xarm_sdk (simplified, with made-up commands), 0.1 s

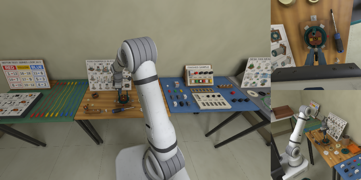R 581 138 125, 0 0 -100, -98 18 1, 11. Base. Camera 3 133 710, 69 -15 -71, -21 -98 0
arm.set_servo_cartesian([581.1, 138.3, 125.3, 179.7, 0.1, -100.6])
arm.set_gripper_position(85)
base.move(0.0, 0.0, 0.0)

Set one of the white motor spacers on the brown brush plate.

arm.set_servo_cartesian([581.2, 138.3, 123.0, 179.7, 0.1, -100.6])
arm.set_gripper_position(3)
